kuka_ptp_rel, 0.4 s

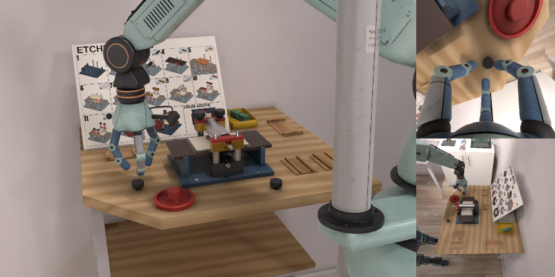R joints -48 47 81 -6 49 -68, 383 443 58, 0 -1 -100, -51 86 -1, 38, tips 0 -27 146, 23 13 147, -23 14 147. Torso joints 307. Base. Camera -558 561 482, 89 -27 -36, -30 -95 -2

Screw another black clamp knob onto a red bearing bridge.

PTP_REL {A1 -0.32, A2 1.25, A3 -0.63, A4 0.27, A5 -0.44, A6 -5.50}
